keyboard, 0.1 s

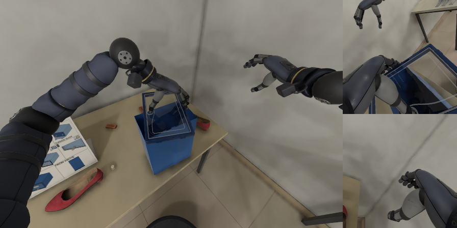R 300 241 436, -17 76 62, -19 -65 74, 79, tips 15 0 124, 21 94 125, 4 94 126, -13 94 122, -28 95 107. L -4 312 335, 4 100 -4, -98 3 -20, 96, tips 15 21 118, 21 -106 124, 4 -105 125, -12 -105 122, -27 -99 105. Base. Head 0 45. Camera 695, 0 71 71, 100 0 0

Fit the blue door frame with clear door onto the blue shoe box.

R> x1 L> a1 f1 e4
